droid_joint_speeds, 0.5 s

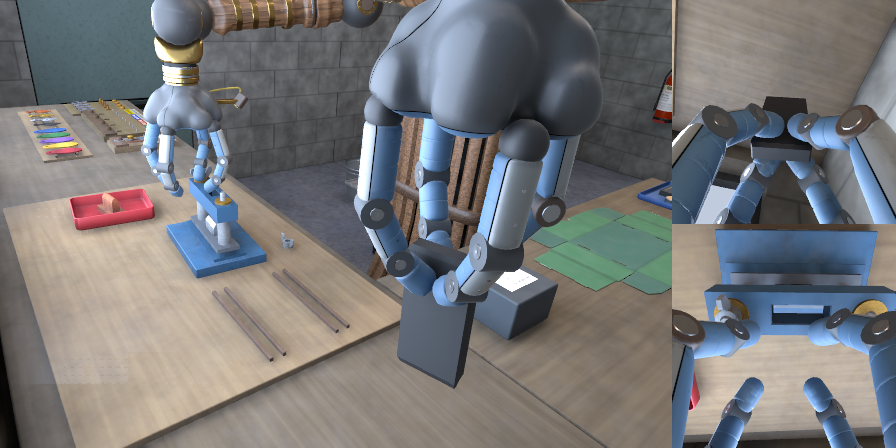R joints 20 83 -86 92 82 -94 30, 689 25 1021, 0 0 -100, 75 66 0, 63, tips 0 -41 179, 42 0 179, 0 41 179, -42 0 179. L joints 7 99 85 54 -94 -100 -91, 745 681 1192, 0 0 -100, -88 47 0, 17, tips 0 18 178, 17 3 177, -4 -18 178, -19 -4 177. Torso joints 358. Base. Camera 989 858 1362, -56 -70 -44, -80 60 7

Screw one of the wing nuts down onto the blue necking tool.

[-0.01, 0.06, 0.04, 0.20, 0.08, -0.06, 0.17, 0.68, 0.000, 0.002, -0.002, 0.000, 0.000, 0.000, 0.000, 0.000, 0.000, 0.000, 0.000, 0.000, 0.00, 0.00, 0.00, -0.01, 0.00, 0.00, 0.00, 0.99, 0.000, 0.000, 0.000, 0.000, 0.000, 0.000, 0.000, 0.000, 0.000, 0.000, 0.000, 0.000, -0.004, 0.000, 0.000, 0.000]
